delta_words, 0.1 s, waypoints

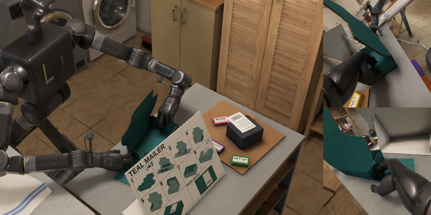R -180 1383 1281, 33 53 78, 92 0 -39, 34, tips 15 21 124, 23 69 125, 6 72 126, -10 40 66, -21 39 60. L -9 1381 1457, -10 98 -19, 50 21 84, 7, tips 15 -36 123, 23 -59 125, 7 -58 124, -10 -43 55, -22 -42 51. Base. Camera 2279, -1 66 75, 100 1 0

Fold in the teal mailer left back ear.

R right 22 away 26 cw 6 open 2t500500501i500505500m500500500r500500499l500500499 L left 1 down 6 away 2 tipaway 1 tipleft 1 close 7t506473488i498513495m499512494r500500501l501501501 B500500500
